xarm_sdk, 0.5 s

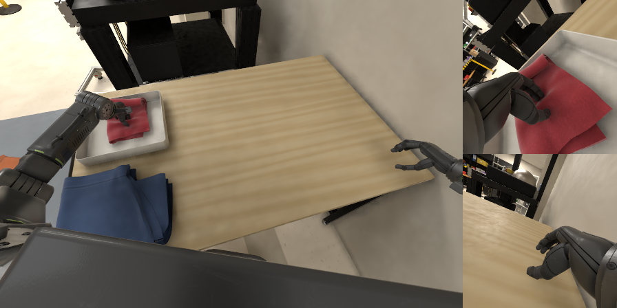R 485 -447 102, 26 44 -86, 91 20 37, 37, tips 13 15 105, 17 64 106, 4 64 106, -11 64 102, -23 66 92. L 568 485 29, 0 0 -100, -92 -39 0, 24, tips 13 -22 104, 18 -59 105, 3 -60 105, -10 -55 103, -23 -56 91. Base. Head 8 58. Camera 121 9 603, 52 7 -85, 14 -99 0
right.set_servo_cartesian([485.2, -446.6, 102.1, 156.6, -20.3, 110.9])
right.set_gripper_position(389)
right.move_thumb(13.1, 14.7, 105.0)
right.move_index(17.2, 63.9, 105.8)
right.move_middle(3.9, 64.4, 105.5)
right.move_ring(-10.7, 64.4, 102.2)
right.move_little(-23.1, 66.0, 91.7)
left.set_servo_cartesian([567.9, 485.2, 28.7, -179.9, 0.1, -66.9])
left.set_gripper_position(258)
left.move_thumb(13.0, -22.4, 103.6)
left.move_index(17.6, -59.3, 104.8)
left.move_middle(3.2, -59.6, 104.9)
left.move_ring(-10.4, -55.3, 102.6)
left.move_little(-23.1, -56.4, 91.5)
base.move(0.0, 0.0, 0.0)
head.move(8.1, 58.0)

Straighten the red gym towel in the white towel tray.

right.set_servo_cartesian([485.3, -446.4, 102.2, 156.6, -20.3, 110.9])
right.set_gripper_position(391)
right.move_thumb(12.9, 14.7, 105.0)
right.move_middle(3.9, 64.3, 105.6)
right.move_ring(-10.6, 64.4, 102.2)
right.move_little(-22.8, 65.9, 91.5)
left.set_servo_cartesian([567.4, 484.2, 35.4, -179.8, 0.1, -66.7])
left.set_gripper_position(319)
left.move_thumb(12.9, -17.1, 104.5)
left.move_index(17.5, -62.0, 105.1)
left.move_middle(3.2, -61.8, 105.4)
left.move_ring(-10.4, -60.0, 102.6)
left.move_little(-23.1, -61.3, 91.5)
base.move(0.1, 0.0, 0.0)
head.move(8.2, 58.0)
